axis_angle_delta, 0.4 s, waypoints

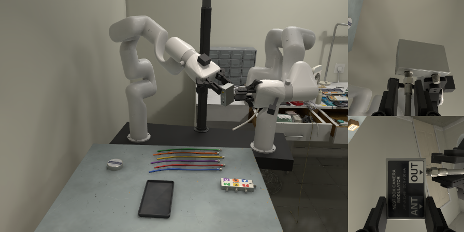R 430 101 371, 52 75 -41, -74 63 21, 44. L 397 177 329, 27 -96 -3, 34 7 94, 20. Camera 1442 110 665, -91 -16 -38, -17 98 0

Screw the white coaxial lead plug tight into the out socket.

right position: 0.0 0.0 0.0; rotation: 0.98 0.21 -0.03 0.1; gripper: 3.4
left position: 0.0 0.0 0.0; rotation: -0.76 0.62 0.20 15.4
